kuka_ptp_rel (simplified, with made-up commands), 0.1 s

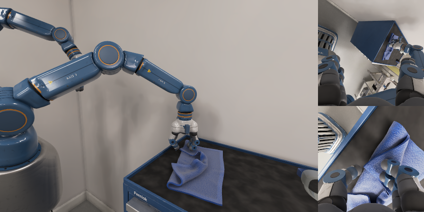R joints 16 47 -39 66 14 60 2, 480 -538 1002, 1 -1 -100, 66 -75 2, 36, tips 0 -30 116, 15 28 118, -15 29 117. L joints -58 10 -15 114 4 39 164, 340 -117 1261, 22 -52 -82, 50 -66 56, 115, tips 0 72 116, 15 -71 117, -15 -71 117. Torso joints 246. Camera -103 -807 1305, 81 55 -21, 57 -82 2

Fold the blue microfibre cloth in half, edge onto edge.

R: PTP_REL {A1 0.21, A2 0.30, A3 0.14, A4 0.09, A5 0.10, A6 -0.41, A7 -0.09}
R: GRIP(36.1)
